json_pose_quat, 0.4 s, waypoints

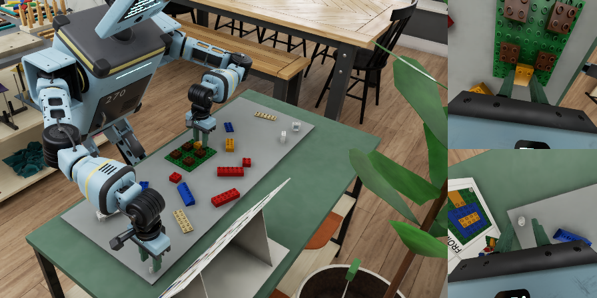R 654 -436 54, -2 0 -100, -100 7 2, 39. L 405 90 41, 0 0 -100, -100 3 0, 30. Base. Camera 1175 -880 938, -45 66 -60, 81 59 4
{"right": {"position": [0.654, -0.436, 0.054], "rotation": [0.007, 0.683, -0.731, -0.006], "gripper": 0.039}, "left": {"position": [0.405, 0.090, 0.041], "rotation": [0.001, -0.696, 0.718, 0.001], "gripper": 0.030}, "base": [0.000, 0.000, 0.000]}

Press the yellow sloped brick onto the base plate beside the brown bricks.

{"left": {"position": [0.405, 0.090, 0.026], "gripper": 0.000}}
